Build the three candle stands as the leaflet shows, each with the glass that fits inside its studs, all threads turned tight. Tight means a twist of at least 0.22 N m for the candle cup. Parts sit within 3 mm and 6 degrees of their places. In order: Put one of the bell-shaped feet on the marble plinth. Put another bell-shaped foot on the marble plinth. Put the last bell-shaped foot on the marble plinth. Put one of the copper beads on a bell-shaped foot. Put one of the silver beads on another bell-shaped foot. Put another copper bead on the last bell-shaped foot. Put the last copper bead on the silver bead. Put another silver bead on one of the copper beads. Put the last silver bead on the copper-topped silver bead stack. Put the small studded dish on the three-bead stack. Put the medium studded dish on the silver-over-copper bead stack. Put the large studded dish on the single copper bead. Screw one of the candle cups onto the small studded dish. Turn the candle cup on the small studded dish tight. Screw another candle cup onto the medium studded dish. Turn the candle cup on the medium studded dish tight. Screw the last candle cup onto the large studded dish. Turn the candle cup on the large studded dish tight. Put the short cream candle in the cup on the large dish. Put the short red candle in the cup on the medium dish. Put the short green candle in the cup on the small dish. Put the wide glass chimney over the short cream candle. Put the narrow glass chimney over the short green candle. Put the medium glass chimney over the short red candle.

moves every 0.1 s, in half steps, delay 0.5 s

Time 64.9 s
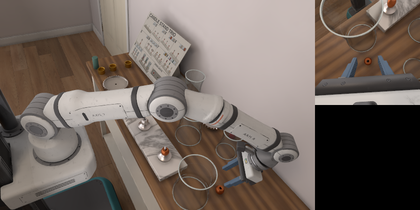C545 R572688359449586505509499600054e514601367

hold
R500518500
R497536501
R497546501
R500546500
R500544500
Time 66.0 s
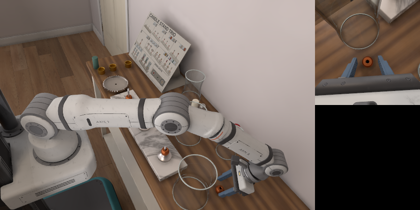C545 R572705359448585505509500600054e519616366

R500500500500500500475
hold
hold
hold
hold
hold
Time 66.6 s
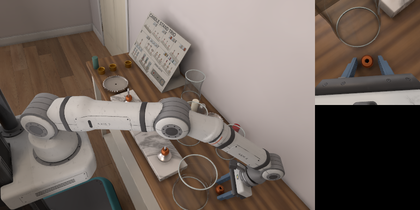C545 R572710359448585505509500600054e519619366

R498494499
R498472499500500500497
R500442500
R502414501
R500398500
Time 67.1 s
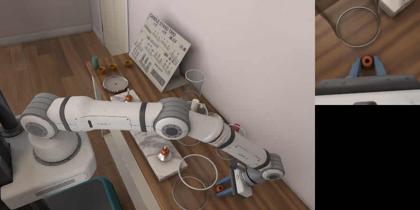C545 R572710359448585505509500600032e519619366

R498390499
R498388499
R497390503
R493392508
R480396521
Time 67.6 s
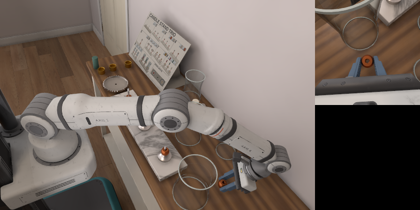C545 R572697359448585505509500600032e518611366

R465404532
R449424550
R436446562
R426470572
R423488575
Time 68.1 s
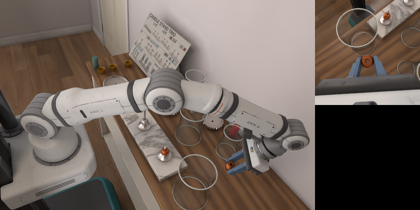C545 R571667360448586505509500600032e512595367

R421504574
R422510577
R422514577
R422514577
R421514574
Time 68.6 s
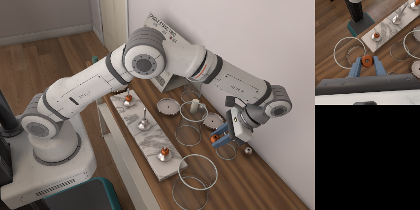C545 R554652375448585505509500600032e499572375

R421512574
R422512577
R422514577
R423516575
R423516575
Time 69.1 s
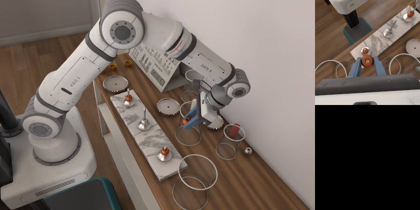C545 R533655395448585505509500600032e485559384

R425520576
R429524570
R445528555
R462530536
R483520517
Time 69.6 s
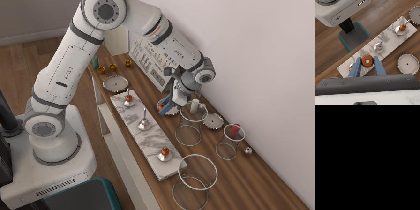C545 R512659416448585504509500600032e473551392

hold
hold
R500498500
R500502500
R500514500
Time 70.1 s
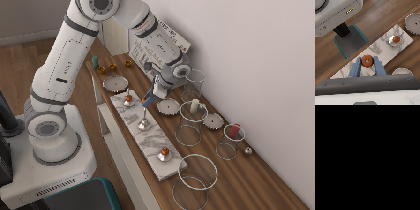C545 R497667430448585504509500600032e468550400

R500528500
R501528503
R499524502
R500532500
R498550499
R500568500
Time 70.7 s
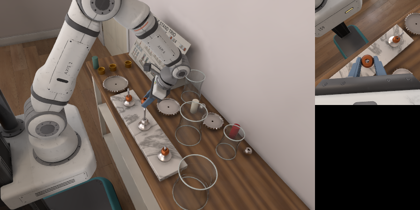C545 R497668430448585505509500600032e469550400

R500574500
R501560498
R500540500500500500500
R500518500
hold
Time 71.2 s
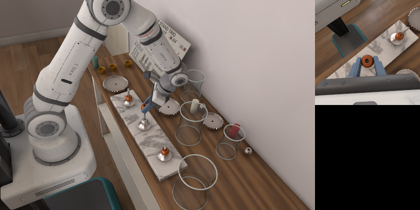C545 R497678430448585505509500600032e474555403

hold
R498500499500500500522
hold
hold
R500500500
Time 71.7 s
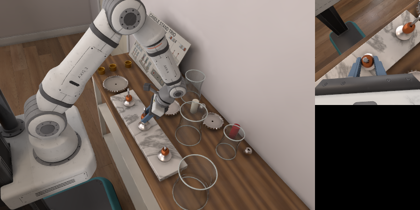C545 R497691430448585505509500600032e483562407

hold
hold
R500496500
R500472500
R500444500
R504418501501506498500
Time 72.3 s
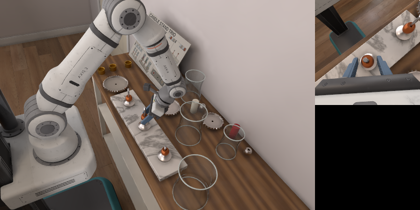C545 R497691430448585505509500600054e483562407

R511404506500514494500
R531408519498526489500
R554426534495538485500
R579458547493546483500
R594486552492550480500
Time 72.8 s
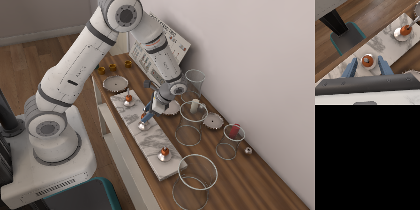C545 R497685430448585505509500600054e479558405

R600510554488554479500
R600524554486558478500
R598532553484560480500
R597534551481560481500
R597536551481556483500
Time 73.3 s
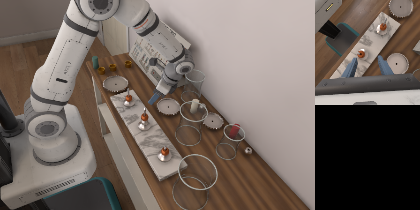C545 R508665437461591515536501593054e468550400

R595538548480554485500
R592542547481548489500
R584546544484542492500
R565546533487530494500
R541540521493520495500
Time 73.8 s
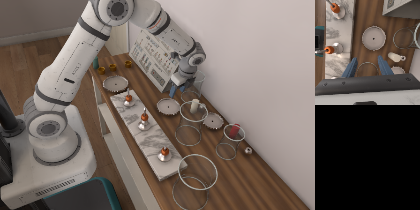C545 R534670451486598515579502562054e476557408

R518524510497510497500
hold
R500500500
hold
R500504500
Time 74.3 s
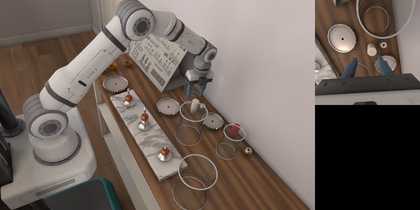C545 R557681463498600502597501525054e489574420

R498524499
R497544497
R499556497
R501556498
R500550500
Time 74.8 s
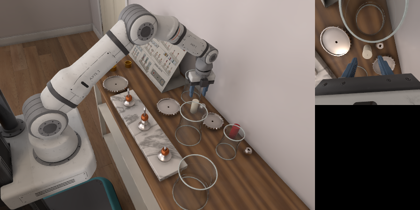C545 R559684464500600500598500521054e491578422

R500542500500500500500
R498526499
R500508500
hold
hold
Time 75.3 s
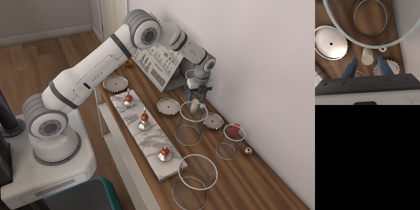C545 R559695464500600500598500521054e494583424

R500500500500500500475
hold
hold
hold
hold
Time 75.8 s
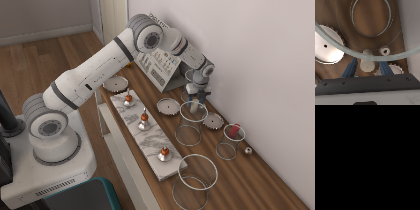C545 R559701464500600500598500521054e496586425

hold
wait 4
R498496499
R496478499500498500495
R493460495500496500500
R480460485500492500500
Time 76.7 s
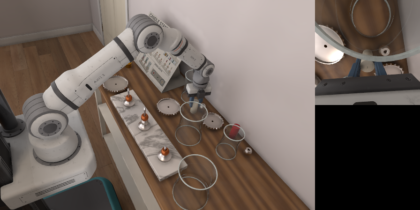C545 R559701464500600500598500521032e496586425

R465474473500488500500
R467496474500488500500
R477512481499492502500
R490514492
hold
R498498499
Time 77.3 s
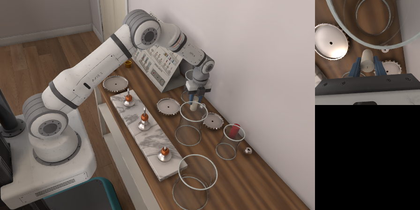C545 R557695463500600500597500524032e493581423

hold
R500502500
R500514500
R500524500501500498500
R500524500
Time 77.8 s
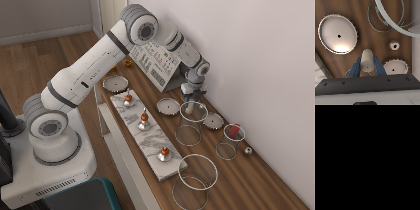C545 R552696459499600500595501530032e491578421

R500518500
hold
R500502500
hold
hold
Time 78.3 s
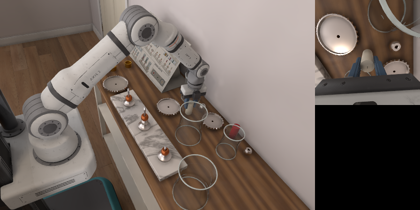C545 R552699459499600500595501530032e492579422

R500502500500500500522
hold
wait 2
R500498500
hold
R500484500
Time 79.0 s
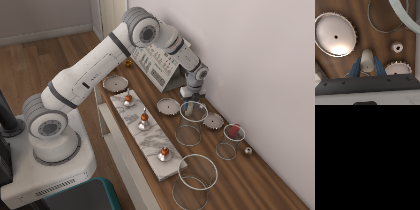C545 R551701459500600500595500530032e493580422

R500456500
R507430505504500501500
R519418513513500505500
R542432525523500508500
R565460538530500511500
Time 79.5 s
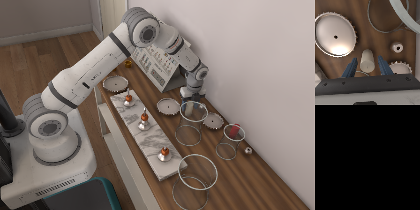C545 R551701459500600500595500530054e493580422

R574500543534498512500
R566538540535498510500
R545560528531500509500
R522564516523502506500
R508548507514500503500
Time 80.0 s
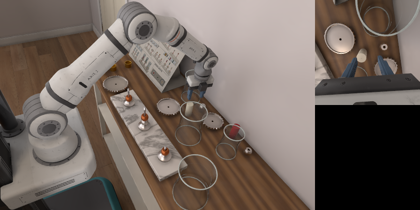C545 R558684463496599512595500530054e491575418

R501522503506500500500
hold
hold
hold
R500518500
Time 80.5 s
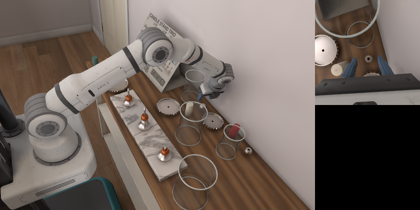C545 R570695471488592537595501530054e504592416

R498536499
R498548499
R500548500
R500544500
R500536500
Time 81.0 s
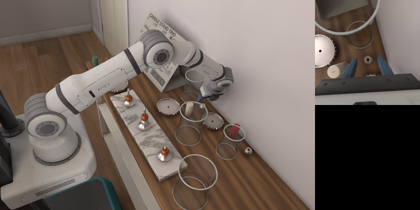C545 R571697471488592538595500530054e505594416

R500520500
R500504500500500500500
hold
hold
R500500500500500500475
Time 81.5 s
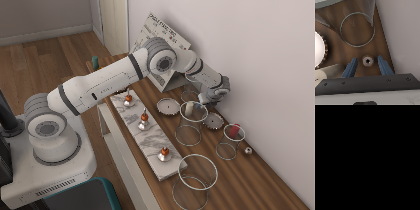C545 R570709471488592538595500530054e508601417

hold
hold
hold
hold
hold
R500494500
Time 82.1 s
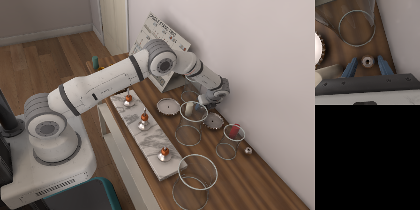C545 R570711471488592538595500530054e508603417

R499472497
R497444497
R488416492500498500500
R477404486500496500500
R462404476500496500500
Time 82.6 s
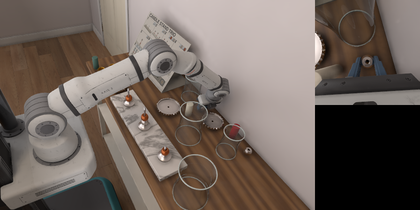C545 R570711471488592538595500530032e508603417

R446414466499494502500
R432430459499494502500
R421446453499494502500
R412462448500494500500
R408474447500494500500
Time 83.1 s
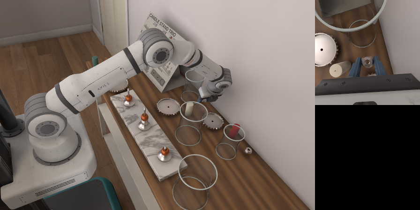C545 R568695469488592538595500532032e503591415

R405482452499494502500
R399482461499494502500
R395482474499492502500
R394480488499492502500
R395482504499494502500
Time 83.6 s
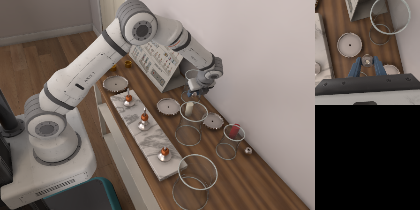C545 R550677458486592538593500536032e489568407

R395482516500494500500
R396482530500494500500
R401482542499494502500
R405486547499494502500
R406490550
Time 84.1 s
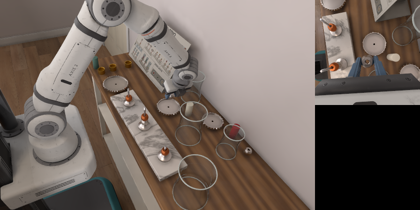C545 R523672449483591537591500541032e472552401

R408502551502496501500
R413514548
R439530536500496500500
R466536520
R487526506
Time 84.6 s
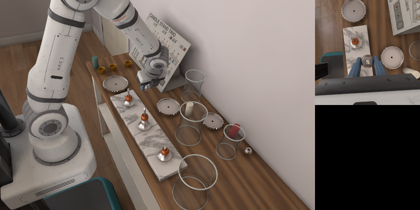C545 R496668457481592535589500546032e455544402

hold
hold
hold
R501514503
R501528504
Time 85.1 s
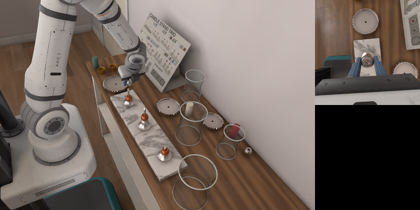C545 R477673467481592535587500549032e449544407

R501530504
R500526500
R499540497
R500556500
R501554503
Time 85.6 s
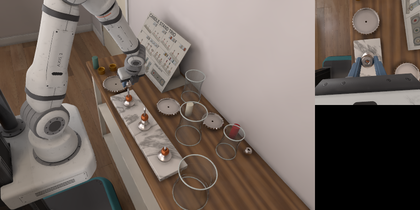C545 R476675467481592535587500549032e450545409

R500540500
R500520500
hold
hold
R500500500500500500514
